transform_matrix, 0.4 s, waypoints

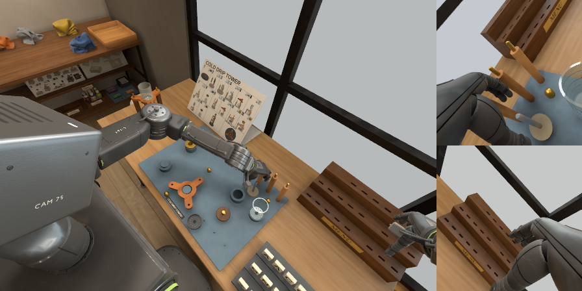R 519 -443 335, 0 0 -100, 100 0 0, 81, tips 13 -10 103, 18 89 104, 3 90 105, -11 90 102, -24 88 86. L 547 -83 115, 0 1 -100, -85 53 1, 62, tips 12 -2 105, 20 -76 105, 6 -77 106, -8 -34 56, -18 -33 50. Base. Camera 141 -205 820, 48 39 -78, 66 -75 3
right matrix: 0.000 1.000 -0.002 0.519 1.000 0.000 0.000 -0.443 0.000 -0.002 -1.000 0.335; gripper: 0.081; thumb: 0.013 -0.010 0.103; index: 0.018 0.089 0.104; middle: 0.003 0.090 0.105; ring: -0.011 0.090 0.102; little: -0.024 0.088 0.086
left matrix: -0.529 -0.849 -0.005 0.547 -0.849 0.529 0.007 -0.083 -0.003 0.008 -1.000 0.115; gripper: 0.062; thumb: 0.012 -0.002 0.105; index: 0.020 -0.076 0.105; middle: 0.006 -0.077 0.106; ring: -0.008 -0.034 0.056; little: -0.018 -0.033 0.050
base: 0.000 0.000 0.000

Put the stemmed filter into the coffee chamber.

right matrix: 0.000 1.000 -0.002 0.519 1.000 0.000 -0.001 -0.443 -0.001 -0.002 -1.000 0.335
left matrix: -0.523 -0.853 -0.007 0.549 -0.853 0.523 0.000 -0.082 0.003 0.006 -1.000 0.089; gripper: 0.028; thumb: 0.012 -0.019 0.105; index: 0.020 -0.057 0.105; middle: 0.006 -0.057 0.106; ring: -0.008 -0.034 0.055; little: -0.018 -0.032 0.050
base: 0.000 -0.001 0.000
